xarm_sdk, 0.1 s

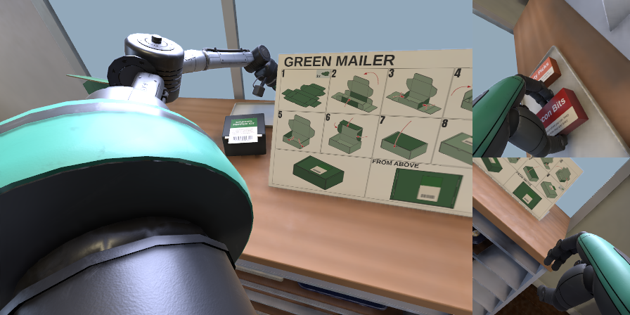R 412 -218 97, 20 27 -94, 54 77 33, 31, tips 15 24 125, 24 70 125, 6 70 125, -10 40 66, -21 39 60. L 535 590 21, 18 20 -96, -75 67 0, 46, tips 15 -15 124, 23 -76 125, 6 -76 125, -10 -40 59, -21 -40 53. Base. Head 62 38. Camera 99 76 423, 28 70 -66, 88 -47 -12
right.set_servo_cartesian([411.9, -217.7, 97.5, 160.5, 0.4, 144.5])
right.set_gripper_position(275)
right.move_thumb(15.4, 24.0, 124.5)
right.move_index(24.0, 70.1, 125.1)
right.move_middle(6.2, 70.1, 125.3)
right.move_ring(-10.0, 40.2, 65.7)
right.move_little(-21.2, 38.8, 59.9)
left.set_servo_cartesian([535.1, 589.8, 21.0, -179.9, 15.4, -131.7])
left.set_gripper_position(406)
left.move_thumb(15.4, -15.0, 124.3)
left.move_index(23.4, -75.8, 125.2)
left.move_middle(6.2, -75.8, 125.3)
left.move_ring(-9.6, -40.3, 58.6)
left.move_little(-21.5, -40.1, 53.2)
base.move(0.0, 0.0, 0.0)
head.move(62.1, 38.0)

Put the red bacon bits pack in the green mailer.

right.set_gripper_position(276)
right.move_thumb(15.7, 24.5, 124.5)
right.move_index(23.7, 70.7, 125.0)
right.move_ring(-10.1, 40.3, 65.7)
right.move_little(-20.9, 38.7, 59.9)
left.set_servo_cartesian([534.4, 590.3, 23.6, -179.9, 15.4, -131.7])
left.set_gripper_position(276)
left.move_thumb(15.4, -30.0, 122.2)
left.move_index(22.6, -68.5, 124.1)
left.move_middle(6.1, -68.4, 123.8)
left.move_ring(-10.0, -41.1, 57.2)
left.move_little(-21.3, -40.6, 52.6)
head.move(62.0, 38.0)
